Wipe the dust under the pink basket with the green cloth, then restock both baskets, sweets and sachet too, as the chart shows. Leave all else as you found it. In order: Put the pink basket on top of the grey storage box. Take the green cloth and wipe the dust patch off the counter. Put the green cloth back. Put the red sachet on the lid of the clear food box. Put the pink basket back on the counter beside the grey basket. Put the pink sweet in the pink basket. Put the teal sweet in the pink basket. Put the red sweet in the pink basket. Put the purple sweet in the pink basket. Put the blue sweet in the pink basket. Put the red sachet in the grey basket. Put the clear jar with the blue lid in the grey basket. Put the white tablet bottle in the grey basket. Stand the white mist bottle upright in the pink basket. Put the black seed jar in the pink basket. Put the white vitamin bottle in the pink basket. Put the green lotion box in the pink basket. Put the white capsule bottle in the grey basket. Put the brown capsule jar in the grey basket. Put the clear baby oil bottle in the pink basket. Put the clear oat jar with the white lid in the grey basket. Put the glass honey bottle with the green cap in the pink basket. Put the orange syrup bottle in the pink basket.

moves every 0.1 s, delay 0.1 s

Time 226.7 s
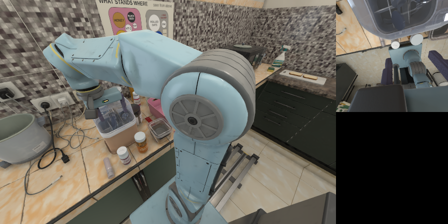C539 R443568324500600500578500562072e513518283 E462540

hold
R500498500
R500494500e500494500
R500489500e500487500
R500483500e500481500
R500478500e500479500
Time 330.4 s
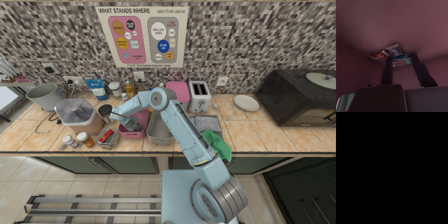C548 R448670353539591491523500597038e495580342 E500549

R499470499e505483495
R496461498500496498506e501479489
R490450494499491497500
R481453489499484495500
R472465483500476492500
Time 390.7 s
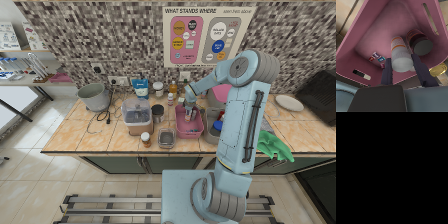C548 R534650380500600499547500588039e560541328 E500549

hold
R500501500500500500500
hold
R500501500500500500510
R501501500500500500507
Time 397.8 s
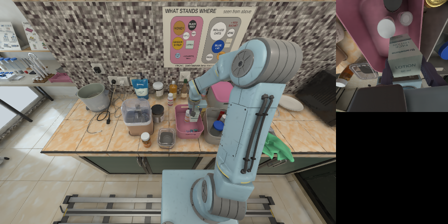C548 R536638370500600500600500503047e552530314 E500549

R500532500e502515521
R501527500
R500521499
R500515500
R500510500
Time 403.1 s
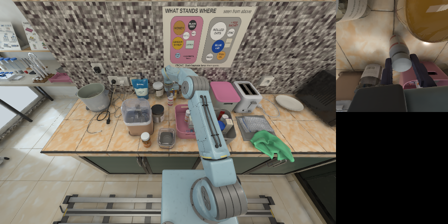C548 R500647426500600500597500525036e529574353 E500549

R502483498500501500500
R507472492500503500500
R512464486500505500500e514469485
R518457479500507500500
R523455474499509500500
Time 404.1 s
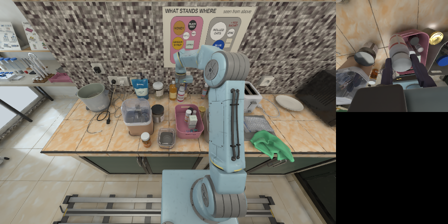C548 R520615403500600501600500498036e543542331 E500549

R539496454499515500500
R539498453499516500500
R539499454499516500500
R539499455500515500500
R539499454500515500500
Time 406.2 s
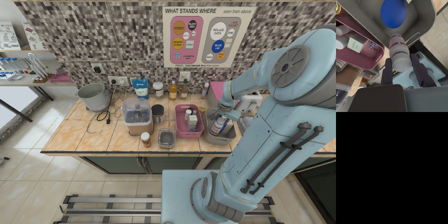C548 R568625346500600500578500437036e554519288 E500549

R500534499
R500532499500501500500
R500526500
R500520500
R500514500
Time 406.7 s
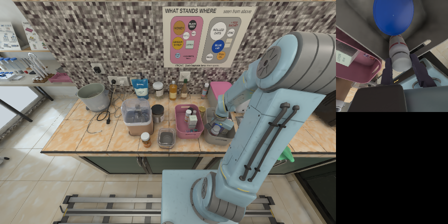C548 R568642346500600500577500437036e559524302 E500549

R500511500
hold
hold
R500500500
hold
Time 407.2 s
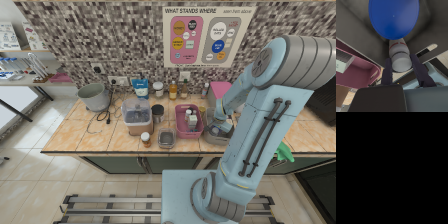C548 R568647346500600500577500437036e560526306 E500549

R500500500500500500510
R500500500500500500508
hold
hold
R500499500
R499491501
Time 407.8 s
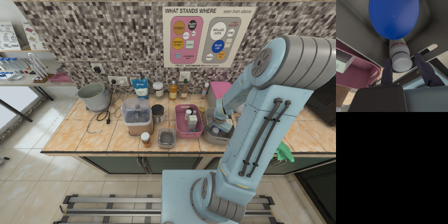C548 R568647346500600500577500437044e560526306 E500549

R497482501500499500500
R494473500500498500500
R488468499500496500518
R469471496500490500500
R450477493500484500500
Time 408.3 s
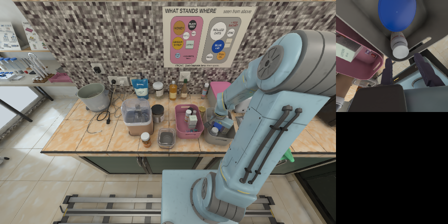C548 R565636346500600500579500439045e556522297 E500549

R441486492500481500500
R439492492500481500500
R437495491499480500500
R437496491499480501500
R438498491500480501500
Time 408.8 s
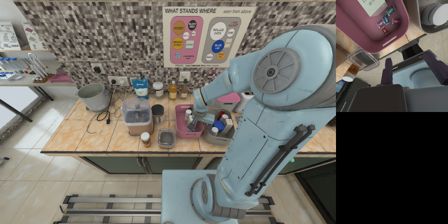C548 R535629342501600500595499469062e546519287 E500549

R437500491500480501500
R437502491500480500500e486505515
R438504492500479500500
R438506492500480501500
R437508491500480501500
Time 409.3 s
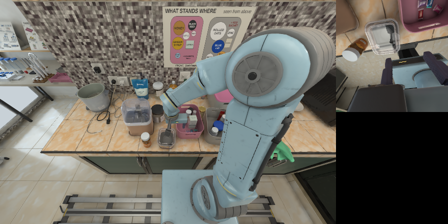C548 R500629337501600500600499507062e537520293 E500549

R437509491500480500500
R439511492500481500500
R446514492500483501500
R454517493500485501500
R472520496500491501500
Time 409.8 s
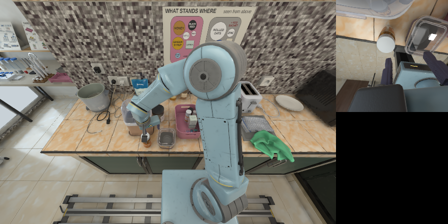C548 R468634332500600500591500542062e521528306 E500549

R490521499500497500500
R499513500
hold
R501500500
hold
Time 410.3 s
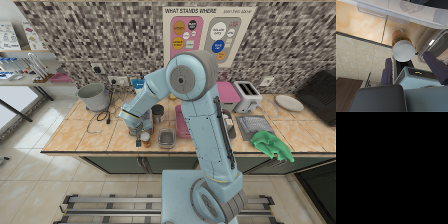C548 R460642330500600500587500549062e514534311 E500549

hold
hold
R500509501
R499517501
R499517500
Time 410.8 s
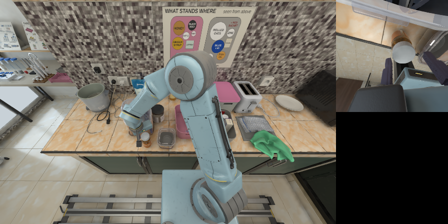C548 R460645331500600500587500549062e513534311 E500549

R500512499
R503509501
R504506503
R503503502
hold
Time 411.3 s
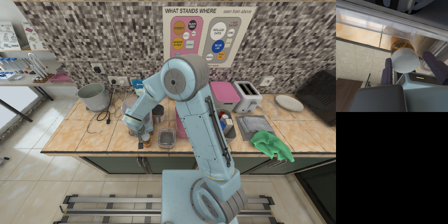C548 R461650331500600500587500549062e510537314 E500549

hold
hold
R500500500500499500460
R500500500500499500460
R500500500500500500460
R500500500500500500460
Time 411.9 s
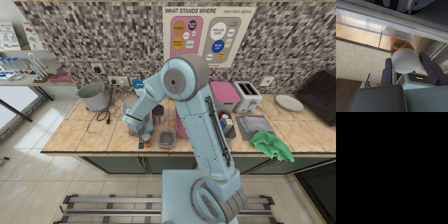C548 R461650331500600500587500550050e511537314 E500549

R500500500500500500490
R500500500500500500490
R500495500500500500490
R501487500
R505474500
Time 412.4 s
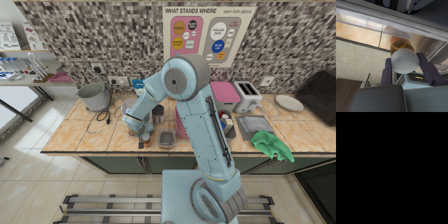C548 R461649331500600500587500550049e511537314 E500549

R511461501
R520454501
R529451502
R541461502499499500500
R553476502499498500500
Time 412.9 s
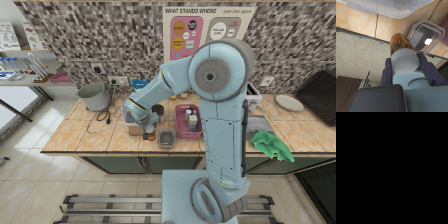C548 R472626332500600500587500550049e525526302 E500549

R561487503500498500500
R564490503
R563491502500499500500
R563491503500498500500
R563491503
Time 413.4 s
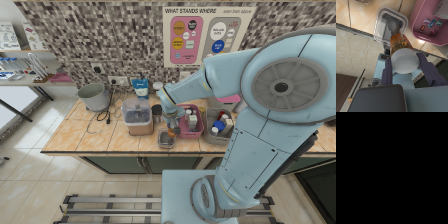C548 R505620334499600500585500553049e540518283 E500549

R564491503500499499500
R562491502499498499500
R562491503
R563492503500499500500
R563493503500498500500
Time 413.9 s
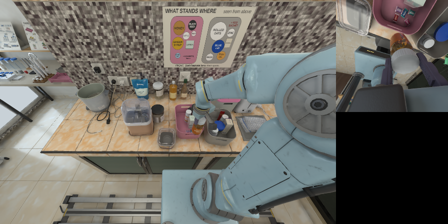C548 R539615335500600500584501555049e545516271 E500549

R564495503500498499500
R564497503
R563500503500499499500
R561503503500498500500
R552506503
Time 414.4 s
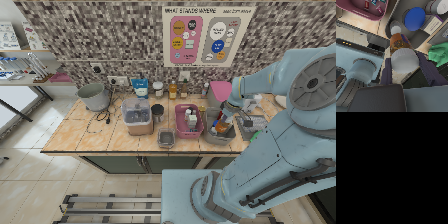C548 R573613337500600500582500557049e550516273 E500549

R538509502500499499500
R521508501
R508504501
R502501501
hold
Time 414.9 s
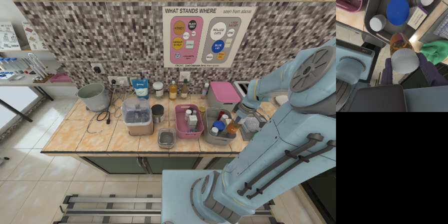C548 R587616337500600500581500558049e556517280 E500549

hold
hold
R499510501
R499521502
R500529502
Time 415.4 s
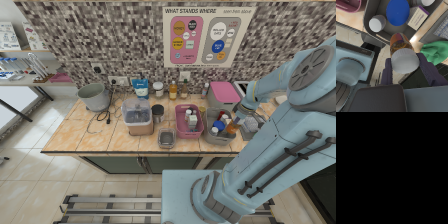C548 R587619338500600500581500559049e557518281 E500549

R500531500
R500533500e516507520
R500533500
R500534499
R499532500
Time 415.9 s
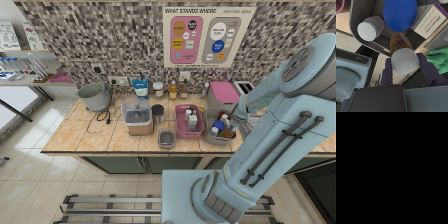C548 R587637338500600500581500558049e564521292 E500549

R499526500
R500520500
R500515499
R500511500
R500506500
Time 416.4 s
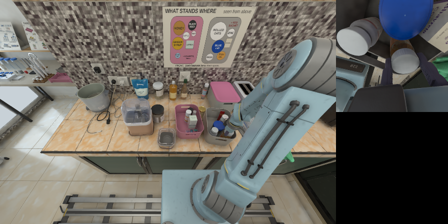C548 R587649338500600500581500558049e570526302 E500549

hold
hold
hold
R500501500500500500510
R500501500500500500507
hold
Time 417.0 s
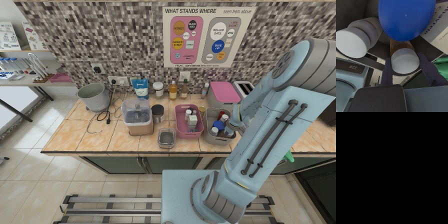C548 R587650338500600500581499558052e570527303 E500549

hold
R500498500
R499491500
R498483500
R498474504
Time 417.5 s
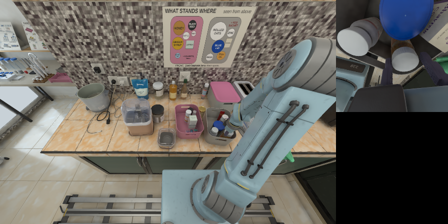C548 R586647338500600500581500558056e570526302 E500549

R499469512501501501489
R497471530503501503500
R496475547504501503500
R495480558505501504500
R493485560505502504500
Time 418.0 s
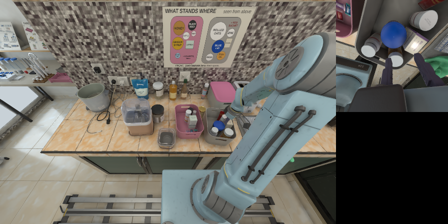C548 R585632354497600505582500557045e565523297 E500549

R494488560505502504500
R494489562506501504500
R494491561506502504500
R494493561506502503500
R494494562506502503500
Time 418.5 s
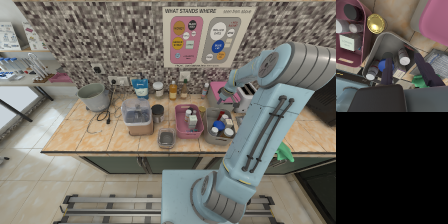C548 R581626387490598515584501554045e569531311 E500549

R494496561507502504500
R494498562507502504500
R495500563506502503500
R495501563506502503500
R495503561507502503500
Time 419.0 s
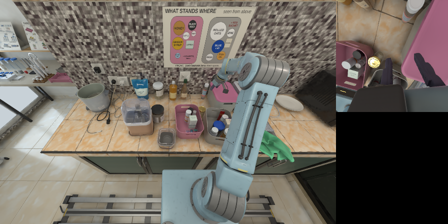C548 R578624421484595526585500552045e572546330 E500549

R495505556506502503500
R495506551506501503500
R497510536504501502500
R499515520503501501500
R500513509
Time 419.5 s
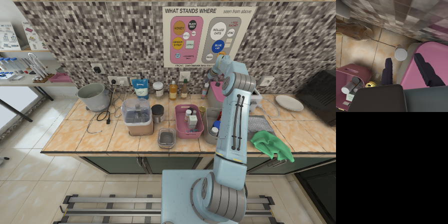C548 R575627446480592534587501550045e572568348 E500549

hold
hold
hold
R500510500
R499519499
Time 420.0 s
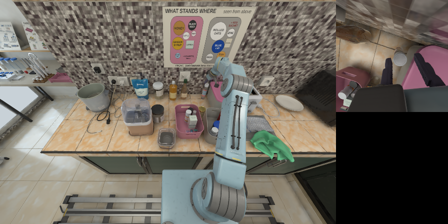C548 R575630447480591536587500550045e572571350 E500549

R498520499
R499515500
R502511501
R504507502
R503503502
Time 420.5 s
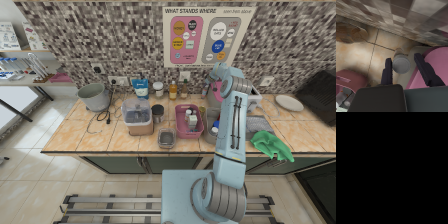C548 R575639447480591535587500550044e573574351 E500549

hold
R501501500
hold
R500500500500500500460
R500500500500500500460
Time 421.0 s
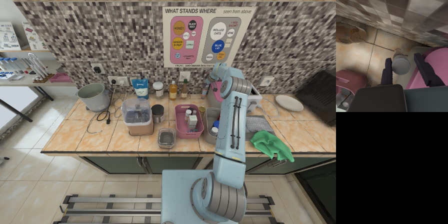C548 R576639448480591536587500550045e573575351 E500549

R500500500500500500460
R500500500500500500463
hold
hold
R500499500
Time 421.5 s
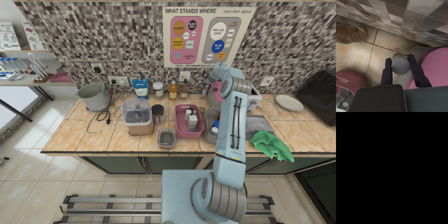C548 R576639448480591536587500550031e573575351 E500549

R499492499499501500500
R497484496500502500500
R492475487500506500500
R487471476500510500500
R481470467500513500500
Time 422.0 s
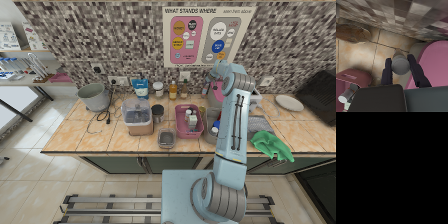C548 R573631444482591537590500544031e571568348 E500549

R477472462500516500500
R474471457500518500500
R473470455499518499500
R472469453499519499500
R471470452500520500500
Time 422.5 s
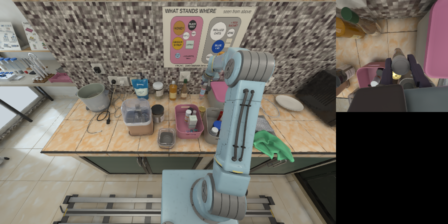C548 R560616422495591541599500514031e557540329 E500549

R471475451500521500500
R471482450499521500500
R470489450499521500500
R470493450499520499500
R470496450499520499500
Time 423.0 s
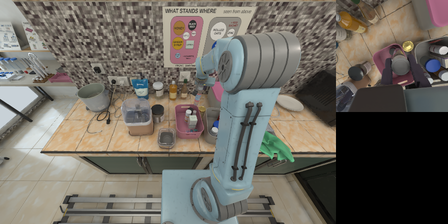C548 R545606394510591540597501475031e539524303 E500549

R470499450500521500500
R469502449500522500500
R470505450499521499500
R474507457499518499500
R481506468500513500500
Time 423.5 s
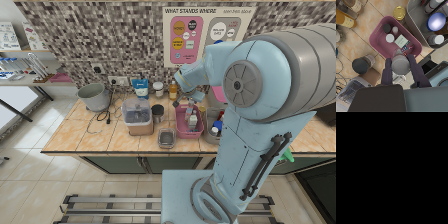C548 R529607367524591533580500440031e534518284 E500549

R487504479500509500500
hold
R498500499
hold
hold
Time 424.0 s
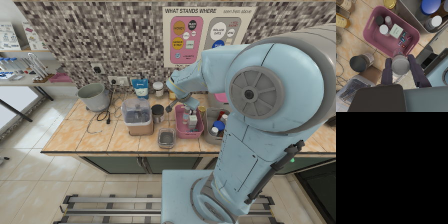C548 R524608359528591530573500432031e534518280 E500549

hold
R499512500
R499524500
R499532501
R500536500
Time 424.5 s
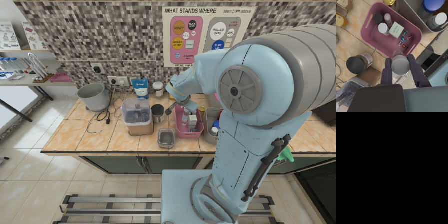C548 R524615360528591530573500432031e531519282 E500549

R500537500
R500536500
R500531499
R500526499
R500518500
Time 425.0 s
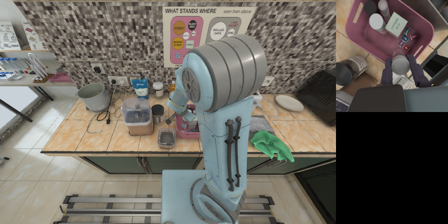C548 R524634360528591530573500432031e520524293 E500549

R500512500
R500506499
hold
hold
hold
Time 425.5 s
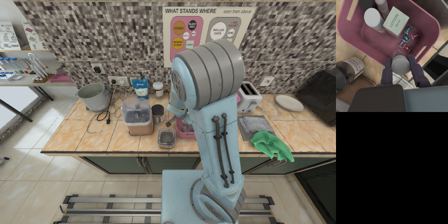C548 R524639359528591530573500432031e516526297 E500549

R500500500500500500510
R500500500500500500508
hold
hold
R499496501
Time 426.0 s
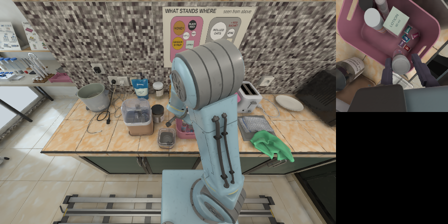C548 R524639360528591530573500432040e516526297 E500549

R498488502
R497478504
R496471506500498500500
R490472518500494499533
R480478534501488499500
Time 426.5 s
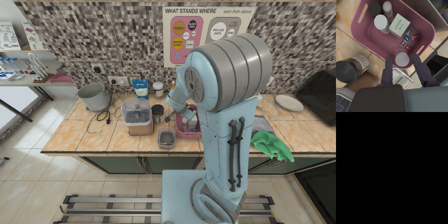C548 R522629362527591531575500434040e521523293 E500549

R471485548501483499500
R468491552502481499500
R468496553502481499500
R467499553502481499500
R467502554502480500500
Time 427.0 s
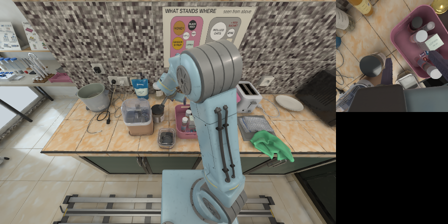C548 R506622388518590540592499461072e519528303 E500549

R467504553502480500500
R467506553503480500500
R467508552503481500500
R467509553502480500500
R467512552502480501500
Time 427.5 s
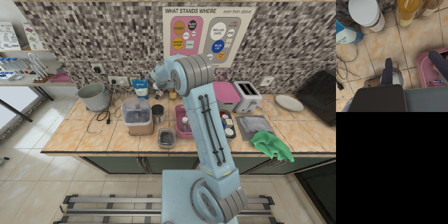C548 R488625417502588547600499496072e516542324 E500549

R468513549502482501500
R470514546502483501500
R477516536502486501500
R488518521502492501500
R493514509
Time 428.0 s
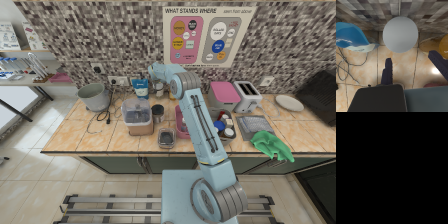C548 R474632439487587547596500526072e516565344 E500549

R497508503501499500500
hold
R500499500
hold
hold
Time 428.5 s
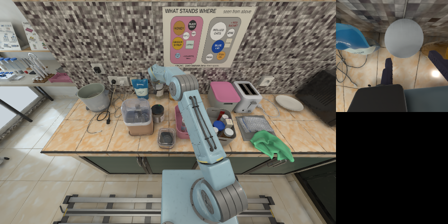C548 R473634441486587548596500528072e516569347 E500549

R499510502
R499520504
R499527504
R499525501
R500528501
